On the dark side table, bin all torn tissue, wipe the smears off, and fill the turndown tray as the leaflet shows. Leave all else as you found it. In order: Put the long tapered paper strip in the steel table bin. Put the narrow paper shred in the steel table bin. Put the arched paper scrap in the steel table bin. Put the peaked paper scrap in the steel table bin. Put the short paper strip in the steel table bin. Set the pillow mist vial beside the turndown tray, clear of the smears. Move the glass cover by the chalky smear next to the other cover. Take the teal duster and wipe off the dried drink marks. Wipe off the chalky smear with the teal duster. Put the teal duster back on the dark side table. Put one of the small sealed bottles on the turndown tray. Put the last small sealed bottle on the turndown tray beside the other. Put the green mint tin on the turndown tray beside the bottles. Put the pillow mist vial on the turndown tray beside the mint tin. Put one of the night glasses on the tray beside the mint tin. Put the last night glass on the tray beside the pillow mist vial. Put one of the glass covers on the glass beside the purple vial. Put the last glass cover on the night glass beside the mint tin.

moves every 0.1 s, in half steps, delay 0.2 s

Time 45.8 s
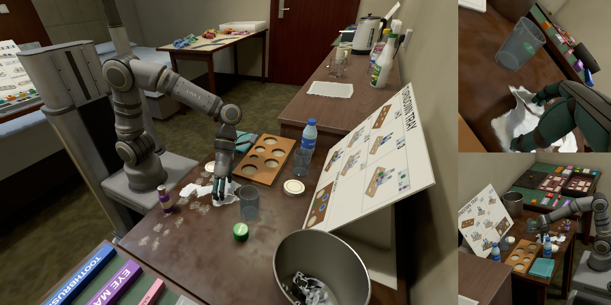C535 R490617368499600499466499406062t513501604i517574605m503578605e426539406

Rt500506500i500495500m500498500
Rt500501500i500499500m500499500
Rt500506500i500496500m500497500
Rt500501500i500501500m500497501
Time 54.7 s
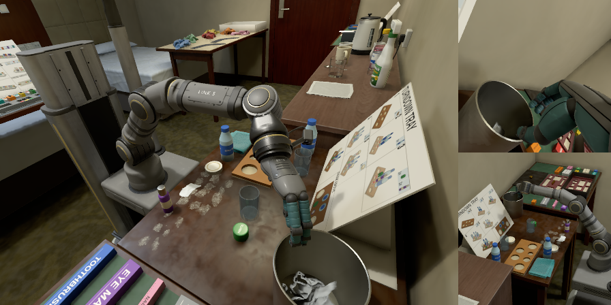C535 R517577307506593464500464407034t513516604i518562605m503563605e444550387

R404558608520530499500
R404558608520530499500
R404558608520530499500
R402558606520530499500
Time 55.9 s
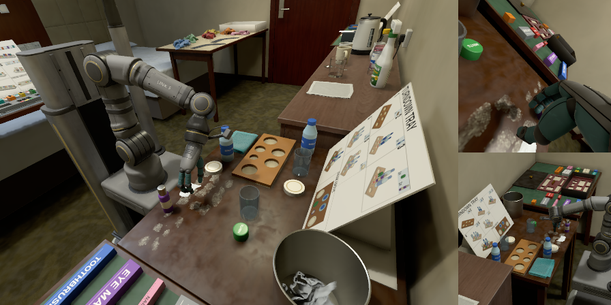C535 R465609368500600497449498414034t513516604i518562605m503563605e407538417

R481550519
R495536505
hold
R500504498502500500500
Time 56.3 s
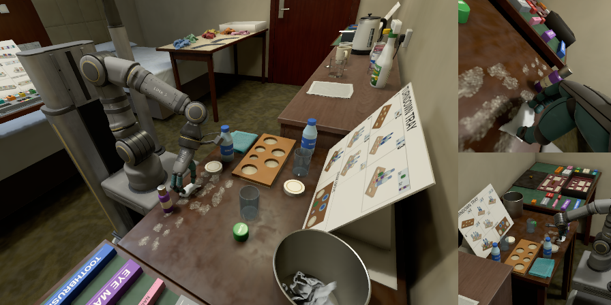C535 R461617372500600499445500416034t513516604i518562605m503563605e405538418

hold
hold
Rt500503500i500498500m500498500
Rt500505500i500495500m500496500
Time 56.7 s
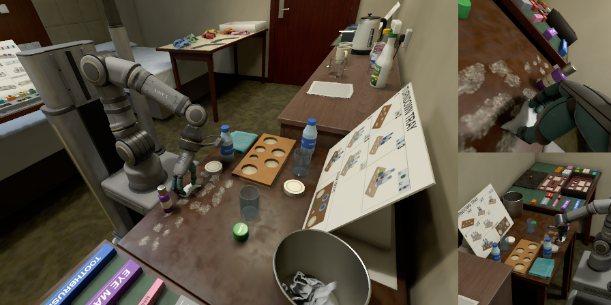C535 R461617372500600500445500416034t513516604i518562605m503563605e406538417

Rt500505500
Rt500504500i500495500m500496500
Rt500504500i500494500m500496500
Rt500504500m500496500
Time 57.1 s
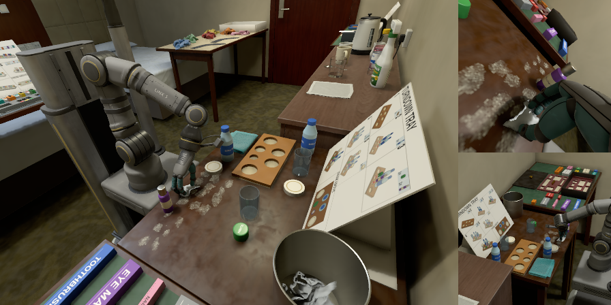C535 R461617372500600500445500416026t513521604i518559605m503559605e406538417

Rt500504500i500493499m500496500
Rt500504500i500493499m500496500
Rm500496500
Rt500504500i500496500m500496500
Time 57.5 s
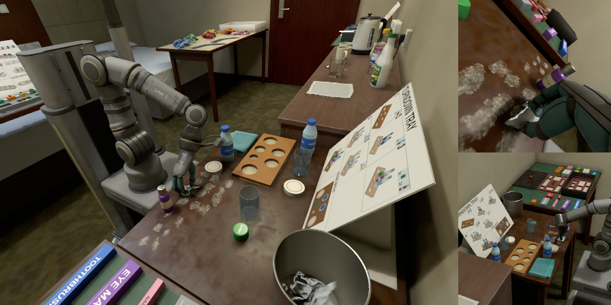C535 R461617372500600500445500416016t513525604i518553605m503554605e406538417

Rt500504500i500496500m500496500
Rt500505500i500496500m500496500
Rt500506499i500496500m500496500
Rt500506499i500496500m500496500
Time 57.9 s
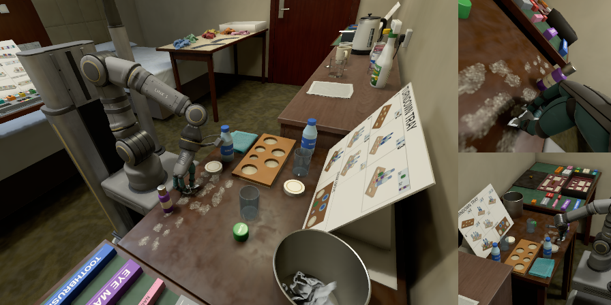C535 R461617372500600500445500416008t513527605i518548605m503549605e406538417

Rt500506499i500496500m500495500
Rt500505500i500495500m500495500
Ri500495499m500495500
Rt500504500i500494499m500495500
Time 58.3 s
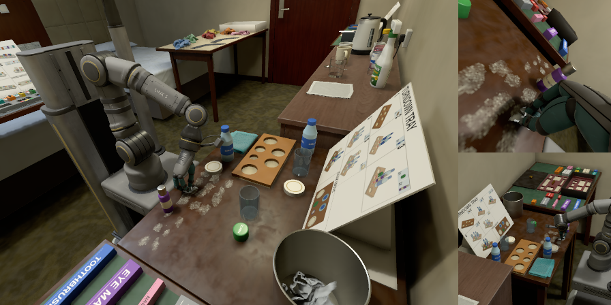C535 R461617372500600500445500416000t513533604i518544606m503544605e406538417

Rt500506500m500495500
Rt500505498m500499499
Rt501512496i498491497m501496498
Rt501517493i497487495m501494497
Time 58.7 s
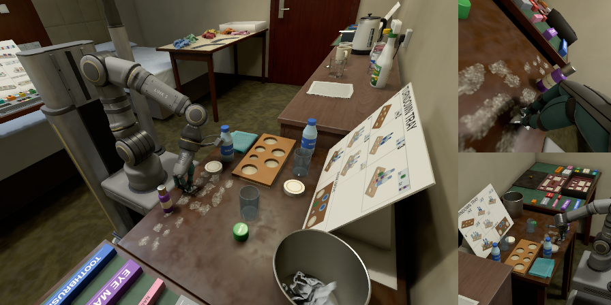C535 R461617372500600500445500416000t513533605i519543606m503541606e406538417

hold
hold
hold
hold
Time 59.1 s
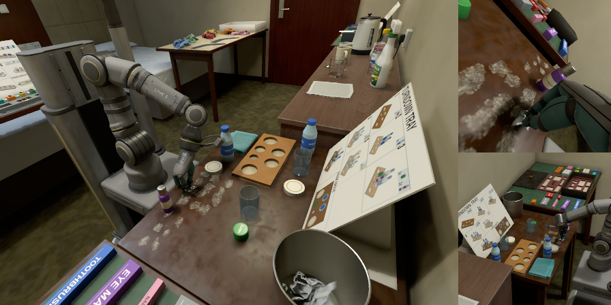C535 R461617372500600500445500416000t511533605i514543605m503540606e406538417

R500474498496496501500
R505446495491488503500
R524424473488482502500
R547424449486476502500
R572426418483474503500
R589430401481470503500
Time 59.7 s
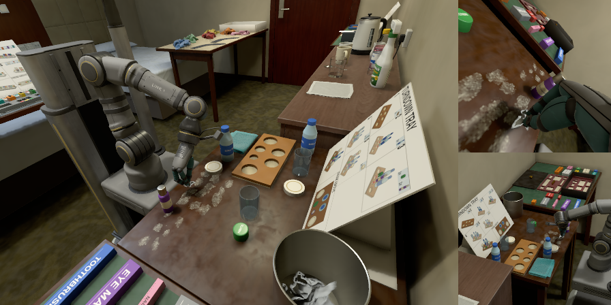C535 R465606367499600494454494412000t511533605i514543605m503540606e404538418

R596430390479470503500
R599432388478468501500
R599432386478468501500
R599432386477468503500
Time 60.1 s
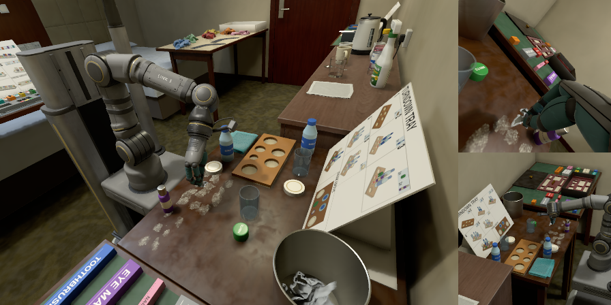C535 R479594351499599484469484406000t511532605i514543605m503540606e415537411

R599430386477468503500
R599430386477468503500
R599432386478466501500
R599432386478466501500
